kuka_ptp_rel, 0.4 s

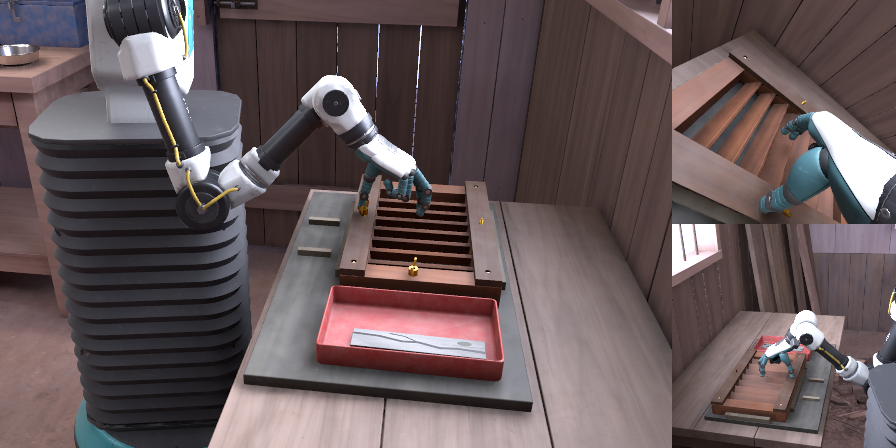R joints 13 6 126 -2 -98 12, 451 -271 88, 0 0 -100, 98 -22 0, 90, tips 14 -7 124, 24 98 125, 7 98 125, -10 40 66, -22 39 60. Torso joints 297. Base. Camera 247 -1334 603, 9 88 -46, 100 -9 1

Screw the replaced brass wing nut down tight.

PTP_REL {A1 0.60, A2 5.47, A3 -2.03, A4 5.00, A5 1.43, A6 3.03}
GRIP(86.8)
SET_thumb({thumb_x -0.1, thumb_y 1.5, thumb_z 0.3})
